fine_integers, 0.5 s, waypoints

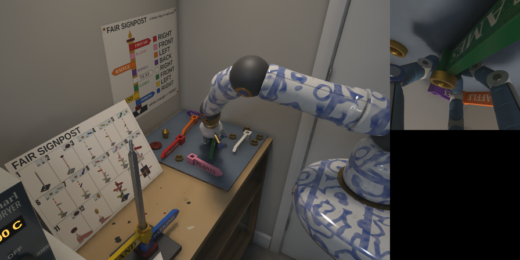R 625 -213 37, 22 -51 -83, 92 39 1, 23, tips 0 -31 148, 10 9 148, -11 9 148. Base. Camera 167 671 715, 44 -72 -54, -85 -52 1
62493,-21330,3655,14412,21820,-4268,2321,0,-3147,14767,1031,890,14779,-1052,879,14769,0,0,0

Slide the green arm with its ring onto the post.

63247,-18717,15798,13926,22236,-3933,811,0,-1061,13977,930,-365,14463,-955,-362,14464,1,5,-1
